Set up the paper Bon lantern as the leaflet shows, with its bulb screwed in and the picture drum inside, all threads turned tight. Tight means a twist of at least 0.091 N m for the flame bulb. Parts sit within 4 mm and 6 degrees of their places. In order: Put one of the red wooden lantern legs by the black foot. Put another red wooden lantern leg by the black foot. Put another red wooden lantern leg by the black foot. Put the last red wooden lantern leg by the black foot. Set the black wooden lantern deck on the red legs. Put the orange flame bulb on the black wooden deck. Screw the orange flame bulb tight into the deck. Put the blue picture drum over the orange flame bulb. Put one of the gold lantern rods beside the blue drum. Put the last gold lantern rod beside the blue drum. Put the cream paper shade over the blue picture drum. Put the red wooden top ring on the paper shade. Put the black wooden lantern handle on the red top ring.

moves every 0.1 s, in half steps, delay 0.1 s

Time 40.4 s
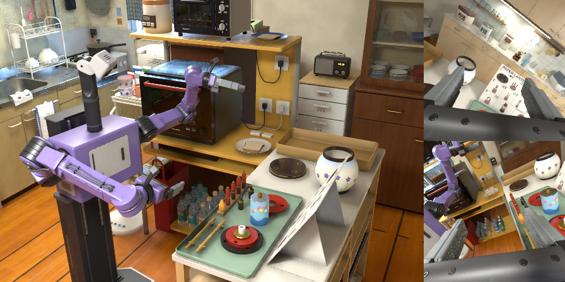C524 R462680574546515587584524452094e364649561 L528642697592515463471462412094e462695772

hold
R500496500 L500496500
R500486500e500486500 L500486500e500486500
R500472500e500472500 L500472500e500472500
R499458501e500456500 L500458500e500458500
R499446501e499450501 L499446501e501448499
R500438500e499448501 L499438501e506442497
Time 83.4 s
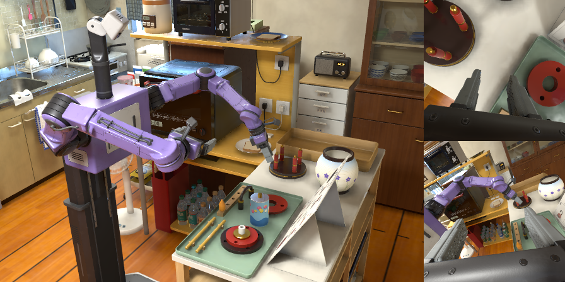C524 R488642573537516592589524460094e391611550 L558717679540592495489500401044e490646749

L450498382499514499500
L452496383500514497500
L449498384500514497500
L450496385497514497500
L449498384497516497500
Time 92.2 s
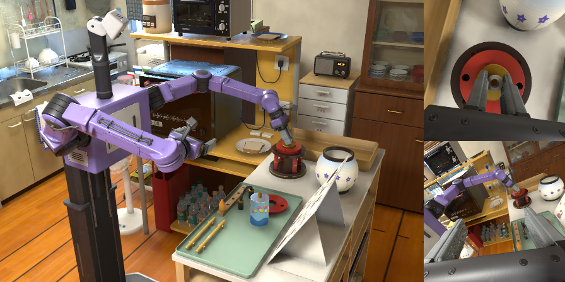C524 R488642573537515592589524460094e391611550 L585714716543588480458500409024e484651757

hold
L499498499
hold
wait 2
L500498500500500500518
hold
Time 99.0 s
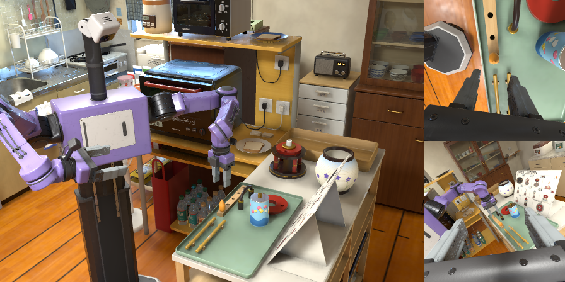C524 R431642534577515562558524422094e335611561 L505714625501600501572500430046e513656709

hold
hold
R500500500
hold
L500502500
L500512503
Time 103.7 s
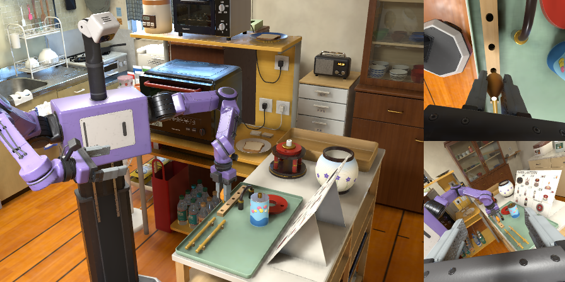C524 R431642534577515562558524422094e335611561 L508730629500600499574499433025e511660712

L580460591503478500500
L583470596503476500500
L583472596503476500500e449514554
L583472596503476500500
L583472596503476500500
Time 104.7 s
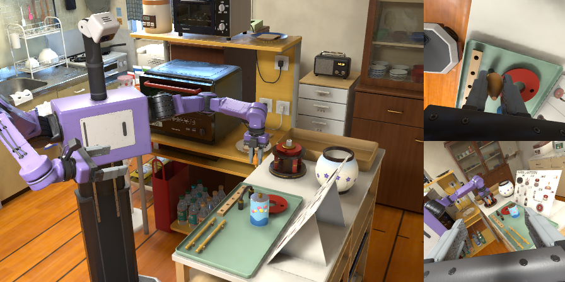C524 R431642534577515562558524422094e335611561 L544714670500600499593500463025e491670734

L583472596503476500500
L584472595501476499500
L584470595501476499500
L586472596501476499500
L583472596501476499500
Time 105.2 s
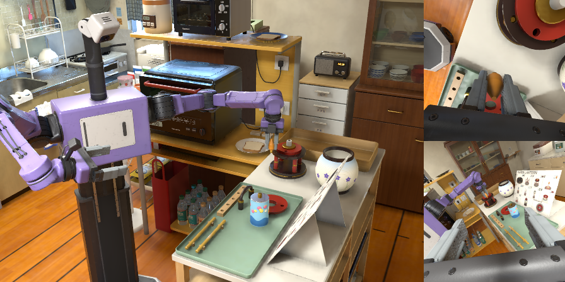C524 R431642534577515562558524422094e335611561 L562707692500600500598500481025e492666734

L580472591501478499500
L574474586501478499500
L565482575501482499500
L551492560501484499500
L535506539
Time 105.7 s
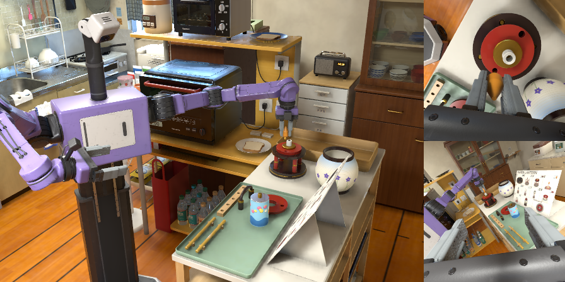C524 R431642534577515562558524422094e335611561 L580702712499600499600501498025e499661729

L519516520
L507514507501498499500
L501506501
hold
hold
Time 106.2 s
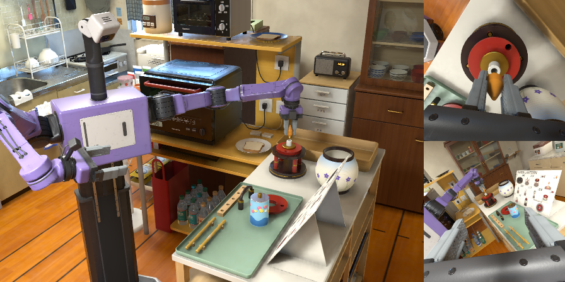C524 R431642534577515562558524422094e335611561 L584703717500600500600500503025e502660726

hold
hold
L500504500
L501508499
L501510499501500501500
L500510500
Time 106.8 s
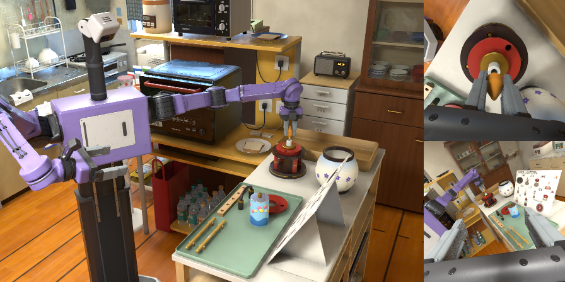C524 R431642534577515562558524422094e335611561 L584705717500600500600500503025e502661726

L500512500
L500512500
L500512500
L500510500
L499510499
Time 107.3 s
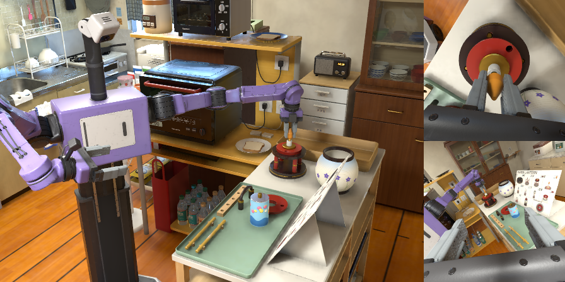C524 R431642534577515562558524422094e335611561 L585707717499600501600501503025e502661725

L500510500
hold
L500500500
hold
hold
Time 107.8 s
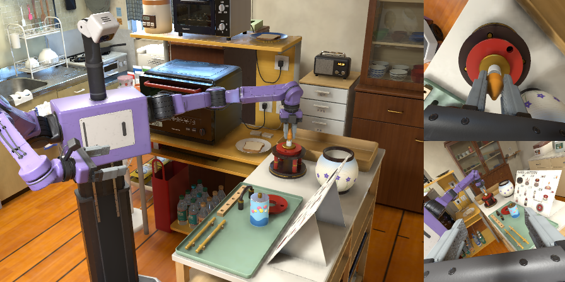C524 R430642534577515562558524422094e335611561 L584708717499600500600501503025e502661725

hold
L500500500
hold
L500500500500520500500
L500500500500560500500
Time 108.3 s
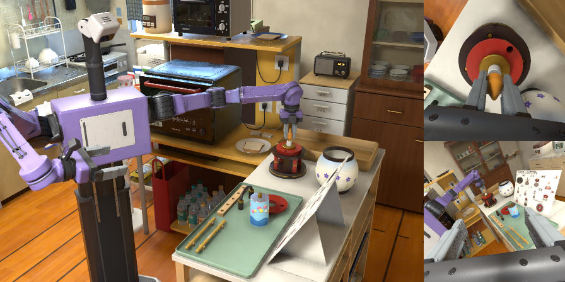C524 R431642534577515562558524422094e335611561 L584708717499600500600501503025e502661726

L500500500500598500500
L500500500500618500500
L500500500499624499500
L500500500499624499500
L500500500500624500500
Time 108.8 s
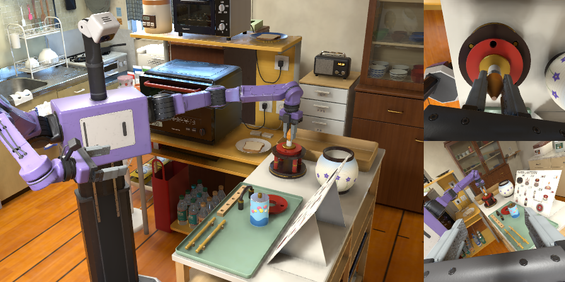C524 R431642534577515562558524422094e335611561 L584708717500600500571500430025e501660726

L500500500499624501500
L500500500497624500500
L500500500497624500500
L500500500499624501500
L500500500499624501500
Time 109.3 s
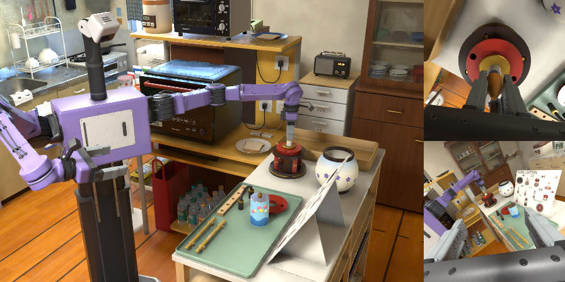C524 R431642534577515562558524422094e335611561 L584708717500600500481500402025e501658726

L500500500499622501500
L499500499499622501500
L499500499499624501500
L499500499499624501500
L500500500499624501500
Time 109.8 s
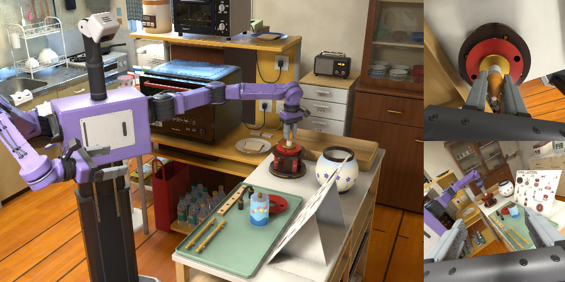C524 R431642534577515562558524422094e335611561 L584708717500600500408500460025e501656726

Re500500500 L500500500499624501500e501484499
L500500500499624501500
L497500500499624501500
L499500499499604501500
L499500499500564503500
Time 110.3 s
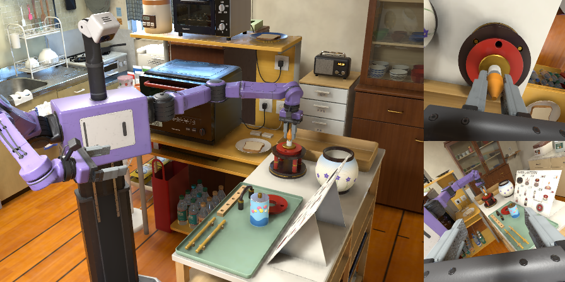C524 R431642534577515562558524422094e335611561 L584708717500600500416500554025e501653726

L500500500501526501517
hold
hold
hold
L499500501500478500500
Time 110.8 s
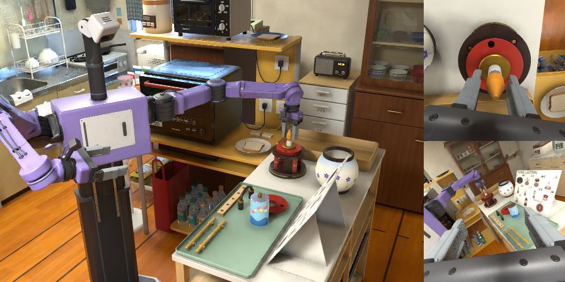C524 R431642534577515562558524422094e335611561 L584708717499600501428499569042e501653726

L500500500500436500500
L500500500500398500500
L499500499500378500500
L500500500501372499500
L500500500501372499500
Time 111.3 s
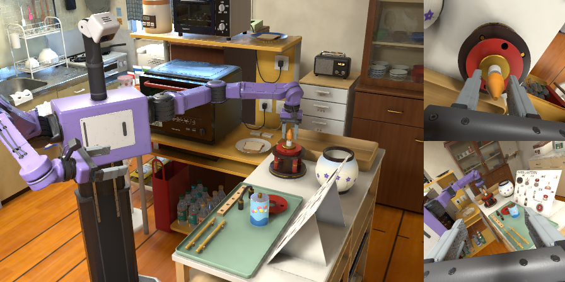C524 R431642534577515562558524422094e335611561 L584708717499600500401499513042e502654726

L500500500501372499500
L499500499500372500500
L500500500500372500500
L500498500500372500500e496504502
L500500500501372499500
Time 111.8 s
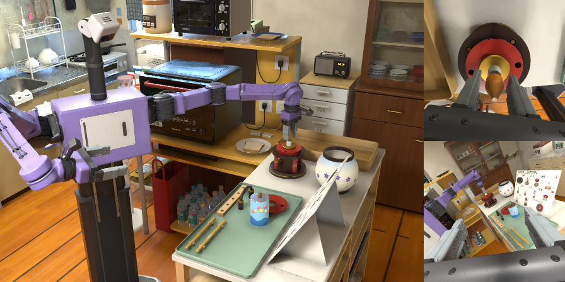C524 R431642534577515562558524422094e335611561 L584708717499600500437499423042e501657726

L500500500501372499500
L500500500500370500500
L500498500500370500500
L499500501501372501500
L499500499501372501500
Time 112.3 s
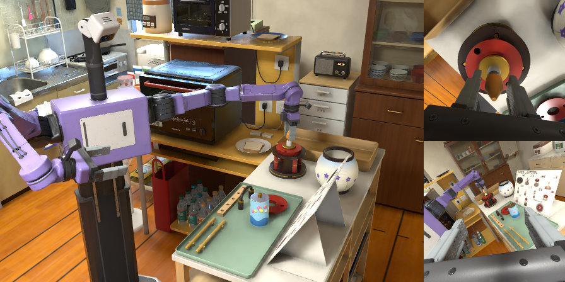C524 R431642534577515562558524422094e335611561 L585708717500600500523500403042e501658726

L500500500501372499500
L500500500501372499500
L499500501500372500500
L499500501500372500500
L500500500500372500500
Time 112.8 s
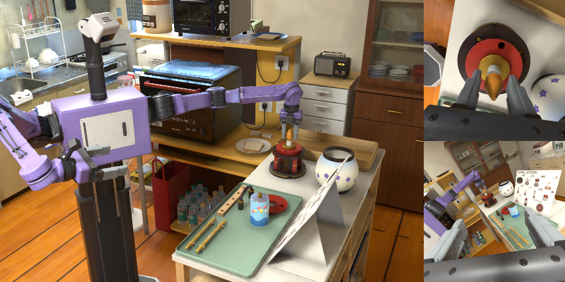C524 R431642534577515562558524422094e335611561 L584708717500600500598500478042e501661726

L500500500501372501500e501506496
L499500499501372501500
L499498499500372500500
L500498500501372499500
L499500501500370500500
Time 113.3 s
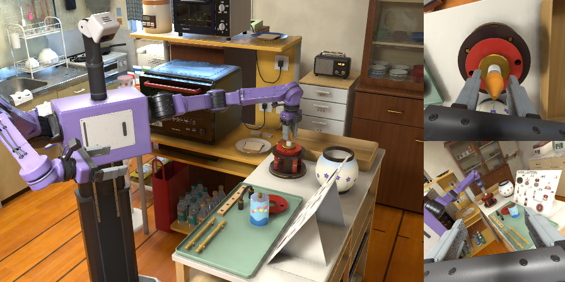C524 R431642534577515562558524422094e335611561 L584708717500600500570500571042e502664725

L500500500500372500500
L500500500500372500500
L500500500500392500500
L499500499500434500500
hold
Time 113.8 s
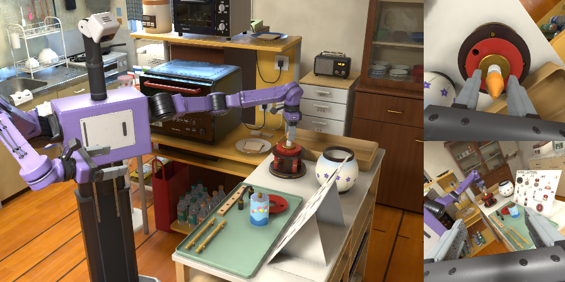C524 R431642534577516562558524422094e335611561 L584708717499600500489500599042e502667724

hold
hold
L500500500500500500460
L500500500500500500460
L500500500500500500465
hold
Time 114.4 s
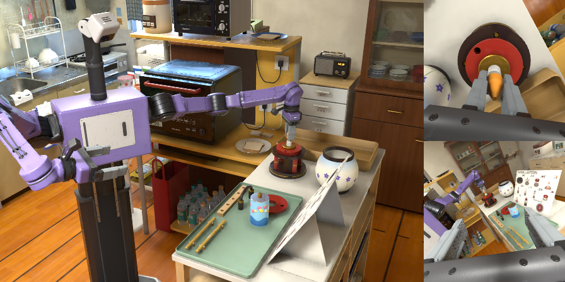C524 R431642534577515562558524422094e335611561 L584708717499600500477499597025e502667724

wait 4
L500498500500544500500
L500500500500590500500
L500500500500620500500
L500500500500626500500
L500500500499626501500
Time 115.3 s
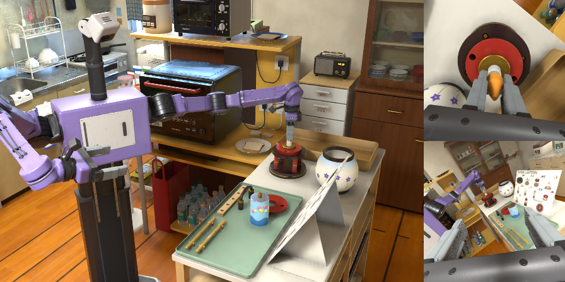C524 R431642534577515562558524422094e335611561 L584708717500600501521499598025e502666724

L500500500499626501500
L500500500499626501500e497478506
L500500500500626500500
L500500500500626500500
L500500500500626500500
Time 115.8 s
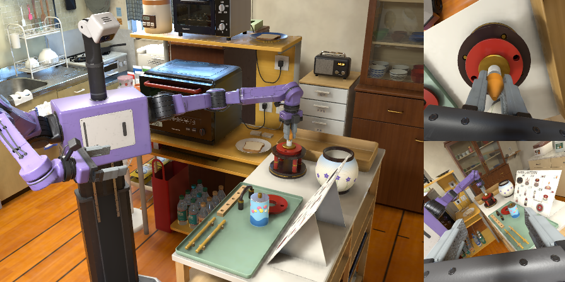C524 R431642534577515562558524422094e335611561 L584709717500600501594500535025e502662726

L500500500499626501500
L500500500499626501500
L500500500500626500500
L500500500500626500500
L499500499500626500500
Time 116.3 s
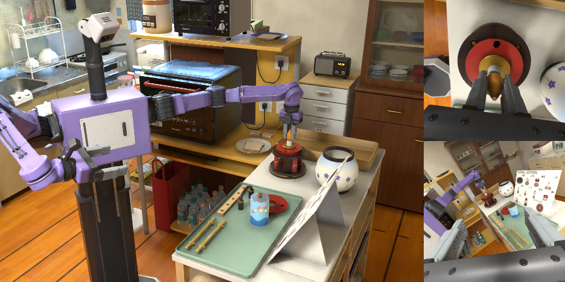C524 R431642534577515562558524422094e335611561 L585709717500600500580500440025e501660726

L499500501500626500500
L500500500500626500500
L500500500501626501500
L500500500501626501500
L500500500500626500500
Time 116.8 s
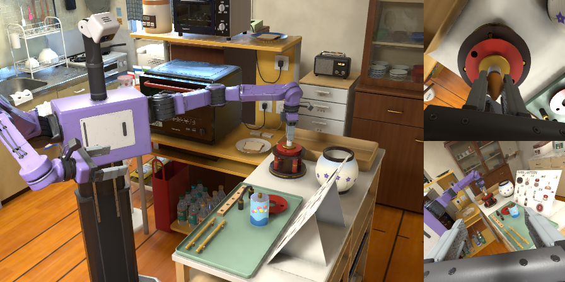C524 R431642534577515562558524422094e335611561 L584709717500600500503500400025e501658726

L500500500499626501500
L500500500500626500500
L500500500500626500500
L499500501500626500500
L500500500500626500500
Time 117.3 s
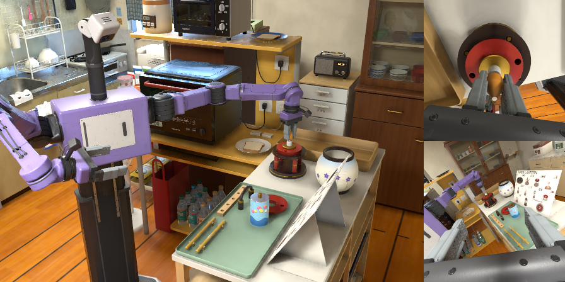C524 R431642534577515562558524422094e335611561 L585709717500600500418500443025e501656727

Re501500499 L500500500500626500500e500484500
L500500500500626500500
L500500500500620500500
L500500500500582500500
L500498500500540500517
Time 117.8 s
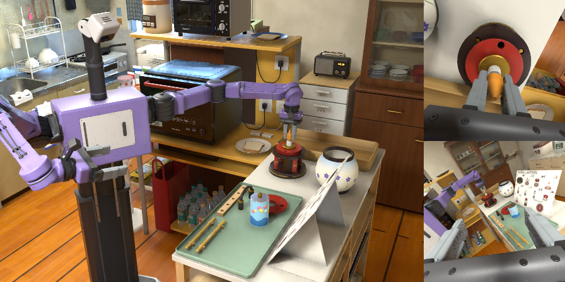C524 R431642534577515562558524422094e335611561 L584709717500600500408500538025e501653726

hold
hold
hold
L500500500500492500500
L500500500500454500500
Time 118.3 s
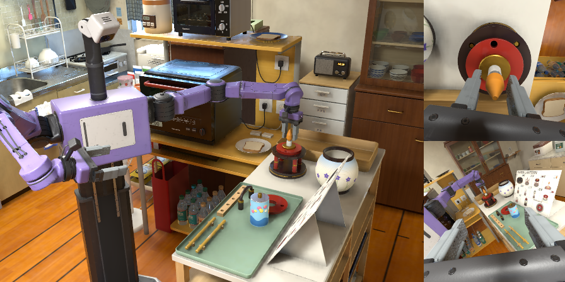C524 R431642534577515562558524422094e335611561 L584709717500600500421500561042e501653726

L500500500500412500500
L499500499500382500500
L499500499500374500500
L499500501500372500500
L500500500501370499500
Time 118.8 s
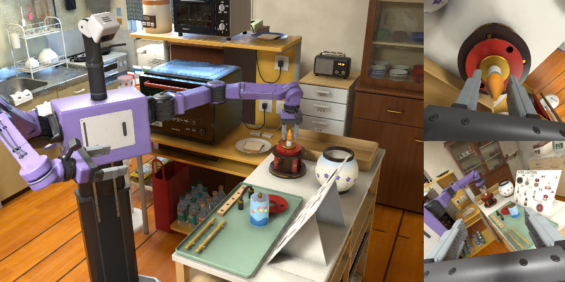C524 R431642534577515562558524422094e335611561 L584709717499600500400499491042e501655726

L499500501501370499500
L500500500500372500500
L500500500500372500500
L500500500500372500500e500502500
L499500499501372499500
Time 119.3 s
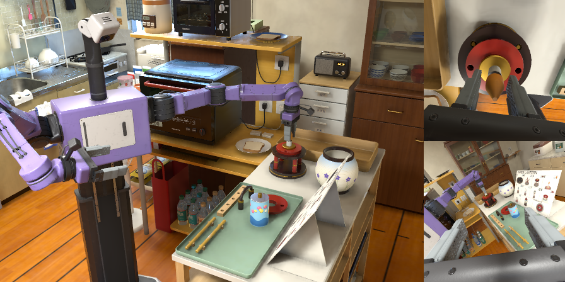C524 R431642534577515562558524422094e335611561 L584709717500600500447500415042e501657726

L500498500501372499500
L500498500500372500500
L500500500500372500500
L500500500500372500500
L500500500500372500500
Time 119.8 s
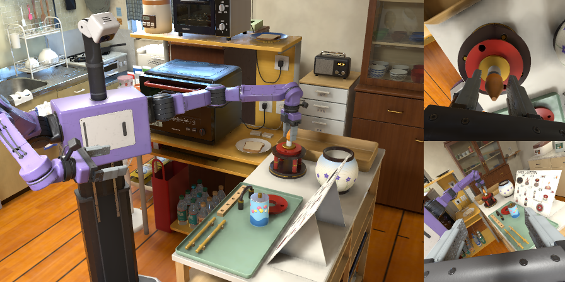C524 R431642534577515562558524422094e335611561 L584709717500600500553500415042e501659726

L500500500500372500500
L499500501501370501500
L497500500501370501500
L499500499501372499500
L500500500501372499500
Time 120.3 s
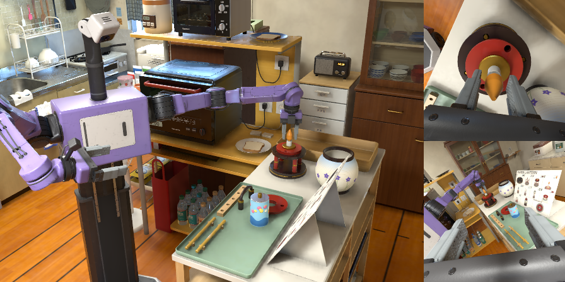C524 R431642534577515562558524422094e335611561 L584709717499600500600501491042e502661726

L500500500500372500500
L500498500500372500500
L500500500500372500500
L500500500500372500500
L500500500500372500500e500506497
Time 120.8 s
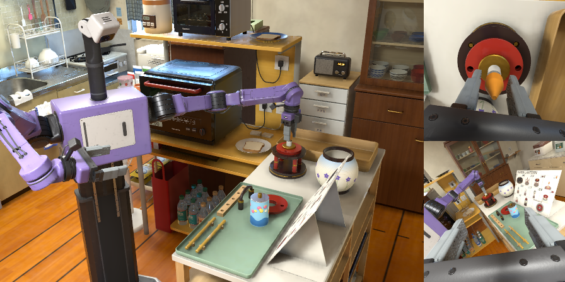C524 R431642534577515562558524422094e335611561 L585709717500600501552500585042e502665725

L500500500500372500500
L500500500501378499500
L499500499500416500500
L499500499500460500500
hold
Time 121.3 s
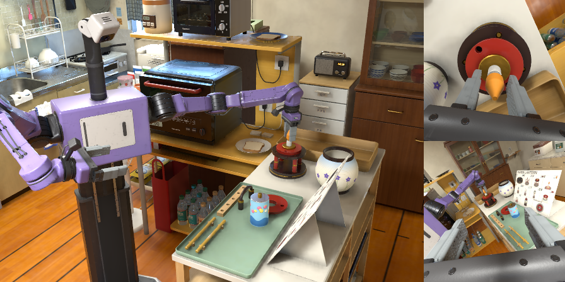C524 R431642534577515562558524422094e335611561 L584709717499600500469499595042e502667724

hold
hold
L500498500500500500460
L500498500500500500460
L500498500500500500472
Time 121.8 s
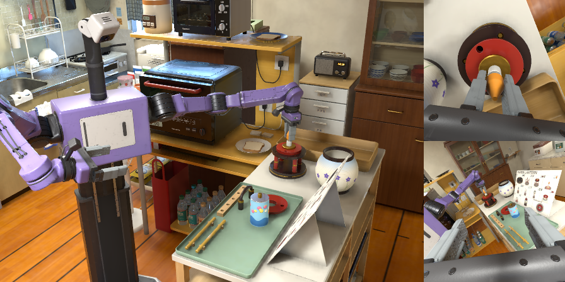C524 R431642534577515562558524422094e335611561 L584709717499600500467500594026e502667724

hold
hold
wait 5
L497498500500546500500
L497498500500590500500
L499498501500622500500
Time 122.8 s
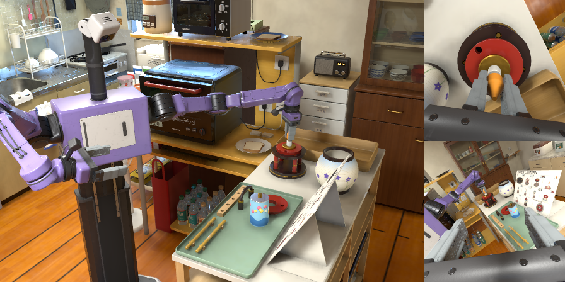C524 R431642534577516562558524422094e335611561 L584709717500600500482500598025e502667724

L500498500500628500500
L500498500500630500500
L499498499500630500500
L500498500500628500500
L500498500499628501500
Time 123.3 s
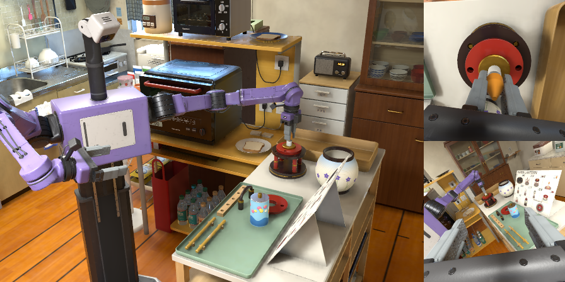C524 R431642534577515562558524422094e335611561 L584709717500600501574500567025e501664725

L500500500499628501500
L499500499499628501500
L499500499499628499500
L500498500499630499500
L499498501499630501500
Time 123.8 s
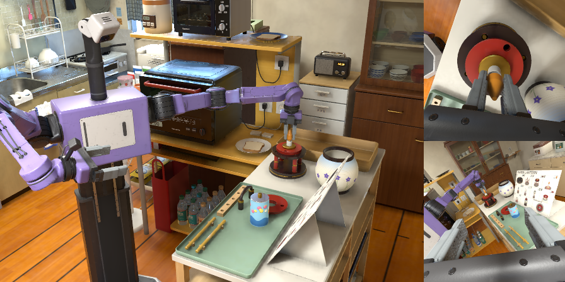C524 R431642534577515562558524422094e335611561 L584709717500600500596500473025e501661726

L499498501499628501500
L499500499500628500500
L499500499499628499500
L499500499500630500500
L500498500499630501500
